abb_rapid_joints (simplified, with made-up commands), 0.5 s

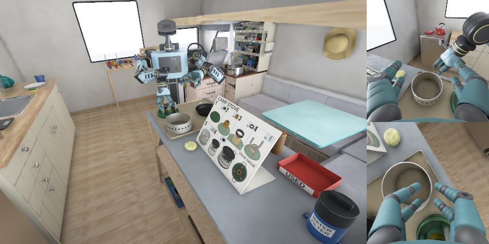R joints 76 1 -56 51 45 -86 138, 668 -29 142, 39 5 -92, -11 -99 -10, 24, tips 19 -20 131, 19 20 132, -19 20 131, -19 -20 131. L joints 39 43 -23 109 73 -48 80, 603 133 281, 68 -68 -26, -71 -71 0, 99, tips 19 57 131, 19 -58 131, -19 -57 131, -19 58 131. Torso joints 664. Base. Camera 1708 84 637, -86 0 -51, 4 100 -6
T_ROB_R: MoveAbsJ [76.0,1.3,-56.3,51.3,44.6,-85.8,137.6], v10, fine, tool0;
T_ROB_R: g_MoveTo 24.3;
T_ROB_R: Set_thumb [18.6,-20.3,131.3];
T_ROB_R: Set_index [18.6,20.2,131.5];
T_ROB_R: Set_middle [-18.6,19.7,131.4];
T_ROB_R: Set_ring [-18.6,-19.8,130.8];
T_ROB_L: MoveAbsJ [38.9,43.4,-22.9,109.3,72.7,-48.0,79.8], v10, fine, tool0;
T_ROB_L: g_MoveTo 98.7;
T_ROB_L: Set_thumb [18.6,57.2,131.0];
T_ROB_L: Set_index [18.6,-57.7,131.3];
T_ROB_L: Set_middle [-18.6,-57.2,131.2];
T_ROB_L: Set_ring [-18.6,57.8,131.3];
Set_torso [664.0];
Set_base [0.0,0.0,0.0];

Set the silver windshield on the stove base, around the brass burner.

T_ROB_R: MoveAbsJ [73.9,-0.2,-57.1,47.6,42.5,-82.5,138.9], v80, fine, tool0;
T_ROB_R: g_MoveTo 23.6;
T_ROB_R: Set_index [18.6,20.1,131.6];
T_ROB_R: Set_middle [-18.6,19.6,131.5];
T_ROB_R: Set_ring [-18.6,-20.1,130.5];
T_ROB_L: MoveAbsJ [38.9,43.4,-22.8,109.3,72.8,-48.0,79.7], v10, fine, tool0;
T_ROB_L: g_MoveTo 98.2;
T_ROB_L: Set_index [18.6,-57.6,131.3];
T_ROB_L: Set_middle [-18.6,-57.1,131.2];
T_ROB_L: Set_ring [-18.6,57.6,131.3];
Set_base [-0.1,0.0,0.0];
